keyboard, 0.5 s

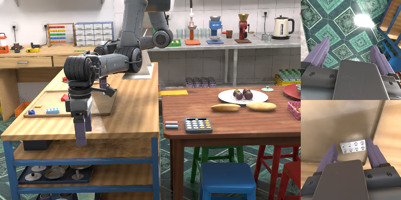R -289 637 2168, 0 100 0, -27 0 96, 68. L -218 477 1124, 0 100 0, 1 0 100, 94. Base. Camera 1527, -1 31 95, 100 3 0

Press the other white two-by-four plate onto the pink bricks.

R> f15 s2
